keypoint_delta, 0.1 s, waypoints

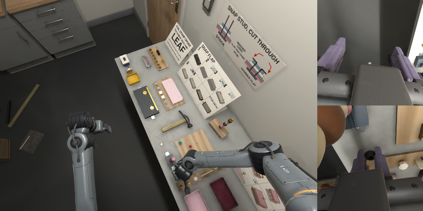R 127 995 -45, 4 99 -9, 91 0 41, 20. L -300 779 157, 0 100 0, 99 0 17, 94. Base. Camera 1043, 0 93 36, 100 0 0

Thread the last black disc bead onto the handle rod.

R500450500518500508482500492 L501500501 B500500500
